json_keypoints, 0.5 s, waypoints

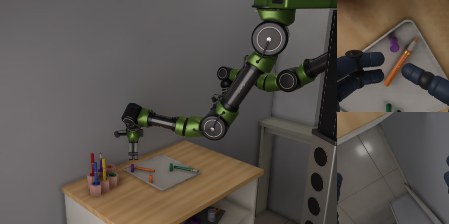R 640 131 150, 28 15 -95, 95 10 30, 126, tips 0 -75 146, 12 73 147, -12 73 147. L 459 625 74, 0 1 -100, 97 -25 0, 19, tips 0 19 129, 12 -18 130, -12 -17 131. Base. Camera -1052 940 781, 91 -28 -31, -30 -96 1
{"right": {"points": [606.7, 113.3, 264.0, 570.8, 123.6, 128.6, 709.5, 138.7, 171.7], "thumb": [0.0, -74.9, 145.6], "index": [11.5, 73.4, 147.1], "middle": [-11.5, 73.4, 147.1]}, "left": {"points": [458.4, 624.5, 194.3, 477.4, 620.4, 74.3, 439.9, 630.2, 74.3], "thumb": [0.0, 18.5, 129.4], "index": [11.5, -17.7, 130.5], "middle": [-11.5, -17.0, 131.0]}, "base": [0.0, 0.0, 0.000]}

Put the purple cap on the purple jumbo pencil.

{"right": {"points": [606.2, 113.2, 264.0, 570.3, 123.6, 128.5, 709.1, 138.6, 171.8], "thumb": [0.0, -74.7, 145.8], "index": [11.5, 73.3, 146.9], "middle": [-11.5, 73.3, 146.9]}, "left": {"points": [460.7, 626.2, 143.9, 479.7, 620.9, 24.0, 441.9, 631.2, 23.9], "thumb": [0.0, 18.6, 129.3], "index": [11.5, -18.0, 130.8], "middle": [-11.5, -17.1, 130.9]}}
